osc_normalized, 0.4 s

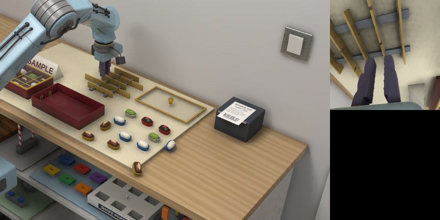R 606 -82 951, 0 -1 -100, -100 0 0, 14. Camera -643 -1139 1850, 71 45 -54, 58 -81 8

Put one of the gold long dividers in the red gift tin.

[0.003, 0.006, -0.108, 0.000, 0.000, 0.000, 0.60]
